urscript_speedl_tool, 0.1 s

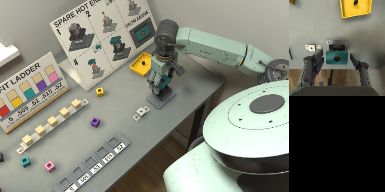R 68 1016 763, -1 100 1, 71 0 70, 78. Base. Camera 1919, 0 82 57, 100 0 0

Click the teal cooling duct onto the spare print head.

speedl(in_tool([-0.013, 0.000, -0.113, 0.03, -0.03, 0.00]), a=5)
rq_move(89)
set_base([0.000, 0.000, 0.00])
